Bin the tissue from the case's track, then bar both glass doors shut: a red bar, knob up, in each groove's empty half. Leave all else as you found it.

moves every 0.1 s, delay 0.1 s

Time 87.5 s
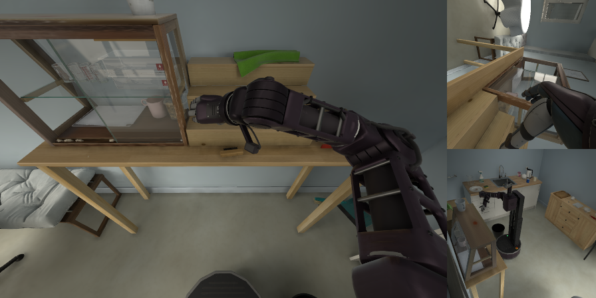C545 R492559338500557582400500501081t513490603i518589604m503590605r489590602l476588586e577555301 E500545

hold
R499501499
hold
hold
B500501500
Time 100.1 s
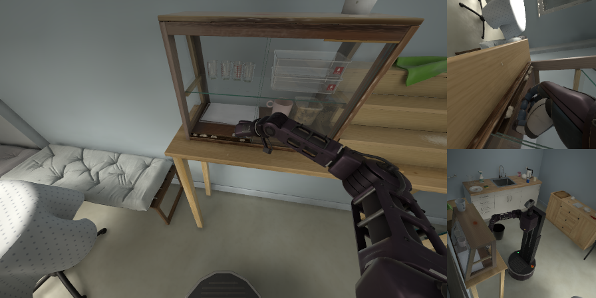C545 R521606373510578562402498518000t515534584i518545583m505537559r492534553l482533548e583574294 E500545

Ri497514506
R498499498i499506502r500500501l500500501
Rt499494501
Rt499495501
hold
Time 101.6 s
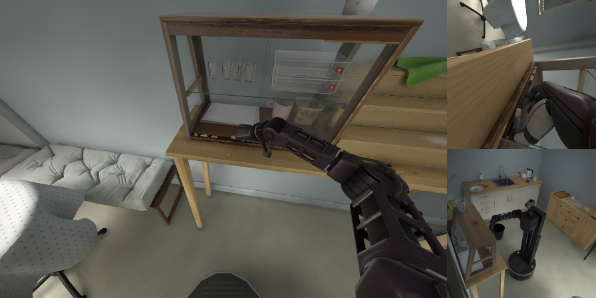C545 R521610373510578562402498518015t514521590i514560592m505537563r492534555l482533550e584576294 E500545

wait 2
Rt499493501
R505502501
R504501500
Rt499492501
R504502500
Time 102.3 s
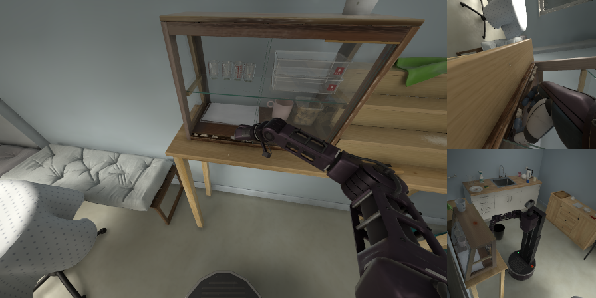C545 R521610372510578562402498518016t514520590i514560592m505537563r492534555l482533550e584577293 E500545

R504503500t498492500
Rt498492499
Rt499491499
Rt500491500
hold
Rt501491500
Rt501491500
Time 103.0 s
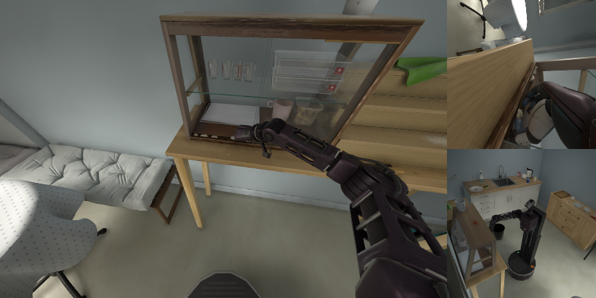C545 R521610372510578562402498518017t514519590i514560592m505537563r492534555l482533550e584577293 E500545

R505502500t502491500
Rt502491500
Rt501490501i501496500
R505501500t501503501i501495500
R505500499t500504501i500495500
Rt500504500i500495500
R502500500t499504500i500497500
Rt499497500i501496499m500500499r500500499l501500499
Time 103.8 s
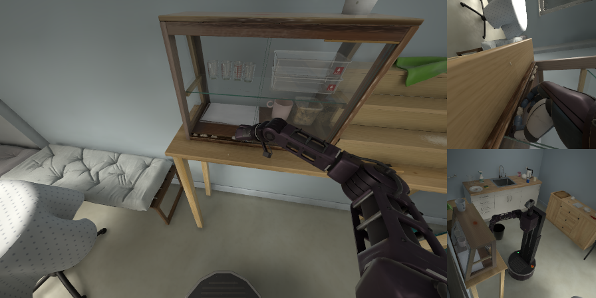C545 R521610372510578562402498518008t515525590i514555592m506537563r492534555l482533550e584576293 E500545

Rt499497500i501496499m500500497r500500498l501500498
Rt499498500i501496499
Rt499499500i500497499m500500497r500500498l500500498
Rt499500500i500497499m500500497r500500498l500500498
Rt499500500r500500498
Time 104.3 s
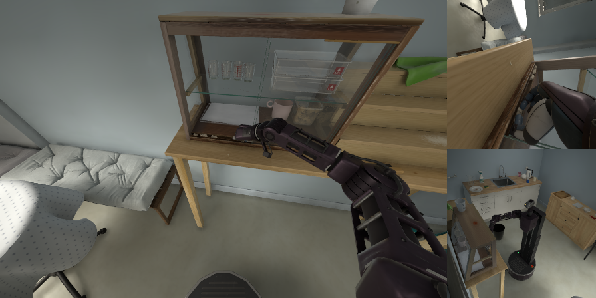C545 R522610372510578562402498518005t515526590i515550591m506537559r492534553l482533548e584576293 E500545

Rt499500500i500497500m500500498r500501498l500501499
Rt499501500l500501499
Ri500497500
hold
Rt500501500
Rm500500501r500500501
Rm500500502l500500501
Rr500500502
R497500500i500498500m500500502l501500502
R494499501
R492498501m500500502r500500501
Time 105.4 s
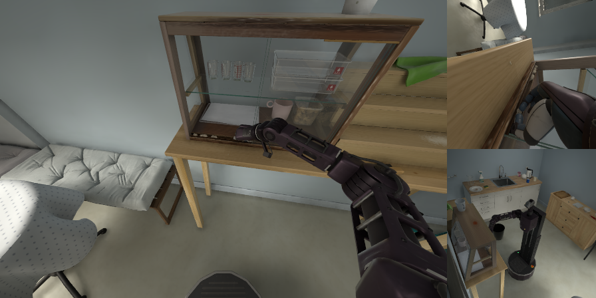C545 R522610372510578562402498518002t515527590i516547591m506537558r492534552l482534547e584576293 E500545

R491498500l500499501
R491497500
R492496500r500499501
R492496500
R492495500
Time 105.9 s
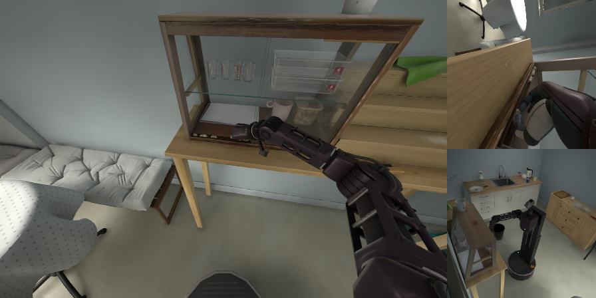C545 R518609373509578562402498518002t515527590i516546592m506537560r492534554l482533549e581576295 E500545

R492493497
R493492493499499500500
R489493488497497500500
R485496484495495499500m500500501
R480500484492493499500
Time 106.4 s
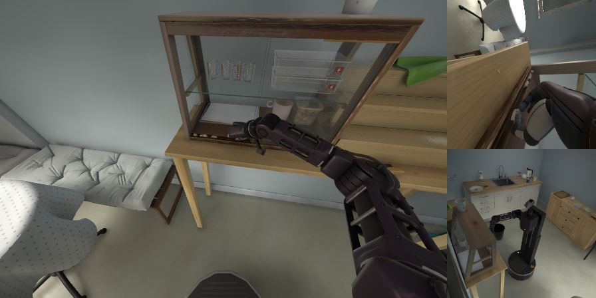C545 R514606371508579561401498516002t515527590i516546592m506537560r492534554l482533549e580575296 E500545

R478502487490491499500
R477503490488489499500
R477504493487488499500
R477505494487488499500
R476504494487488499500
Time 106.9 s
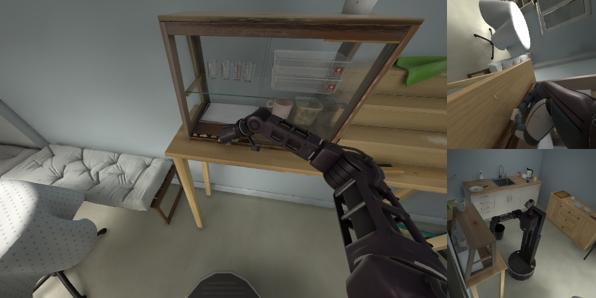C545 R504608365501588547400501500002t515527590i516546592m506537561r492534554l482533549e573573300 E500545

R477504494487488499500
R478504494487489499500
R484507494491492499500e478497507
R490510494
R496508495499499500500
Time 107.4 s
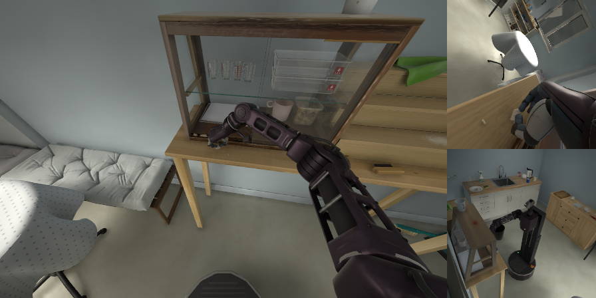C545 R493611362495596526402500481002t515527590i516546592m506537561r492534554l482533549e559572306 E500545

hold
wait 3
R499500499
hold
R500501500
hold
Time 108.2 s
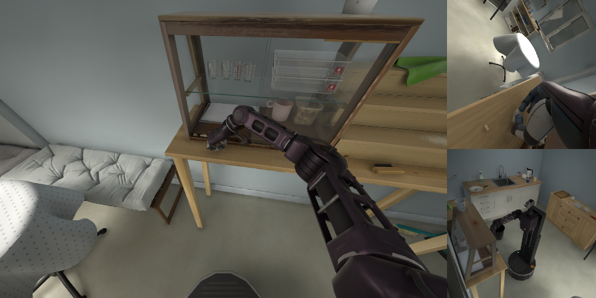C545 R492613361495597525402500480002t515527590i516546592m506537561r492534554l482533549e558573306 E500545

hold
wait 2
R499499499t500498500i500504500r500500501l500500501
R499497499t499495501i499509500m499500501
R499495499500502500500t499494501i498511500l500500501
R499491499497510502500
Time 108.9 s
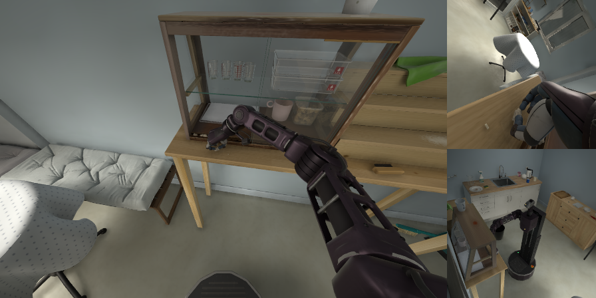C545 R493613361495597525402500480007t514524590i515552592m505537562r492534555l482533550e558573306 E500545

R499487499494520504500i499504500
R500489499493526505500
R501494498493527505500
R501498498492527505500
R501500498492527505500
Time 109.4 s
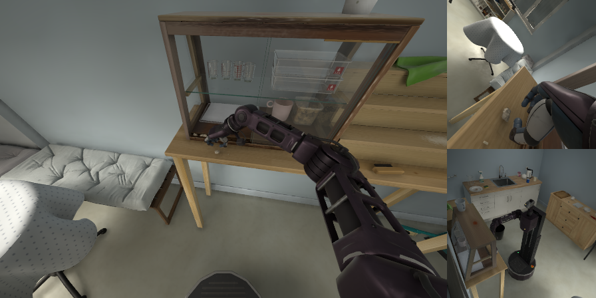C545 R493609361496598517402493518013t514521591i514558592m505537562r492534555l482533550e563572305 E500545

R500501498492527505500e510497497
R501500498492528505500
R501499498492527506500
R501500498492528506500
R501501498492528505500
